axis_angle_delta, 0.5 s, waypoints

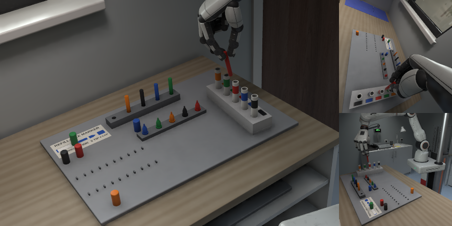R 658 96 213, -6 -12 -99, 42 90 -13, 2, tips 21 53 177, 33 76 178, 9 78 178, -14 58 89, -30 56 81. Base. Camera -476 557 858, 80 -20 -56, -30 -95 -9

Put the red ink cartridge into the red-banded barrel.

position: -0.9 -0.8 -1.0; rotation: -0.35 0.93 0.09 1.4; gripper: 0.0; thumb: 0.0 0.3 -0.1; index: 0.0 -0.2 -0.1; middle: 0.0 -0.1 0.0; ring: 0.0 0.0 0.1; little: 0.0 0.0 0.0
base: 0.0 0.0 0.0
